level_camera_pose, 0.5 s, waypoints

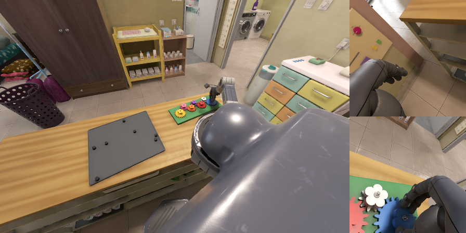R 284 568 695, 0 100 0, 5 0 100, 27, tips 14 24 124, 24 66 125, 6 66 125, -10 43 56, -22 42 51. L -495 546 -197, 0 100 0, 98 0 -18, 96, tips 15 12 123, 21 -106 124, 4 -106 125, -13 -107 122, -28 -104 102. Base. Head -50 48. Camera 1421, 0 74 67, 100 0 0
R571642424500600500505500600027t500500500i500500500m500500500r500500500l500500500 L376637201500600500598500482096t500500500i500500500m500500500r500500500l500500500 B500500500 E500500

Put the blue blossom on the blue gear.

R571642424500600500505500600034t500496500i500505500m500505500l501499501 L376636201
